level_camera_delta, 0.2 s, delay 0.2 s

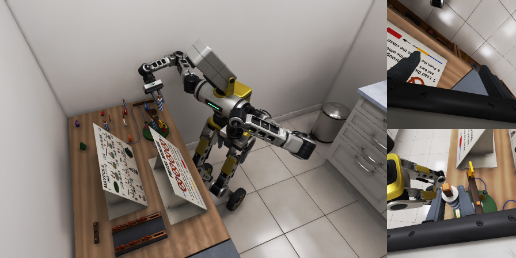R -202 917 1121, 44 65 -63, -82 0 -57, 24. L 160 832 665, 0 100 0, 72 0 -69, 110. Base. Camera 1147, 0 72 70, 100 1 0

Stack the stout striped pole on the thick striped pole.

R465508477500500500490 L500500500
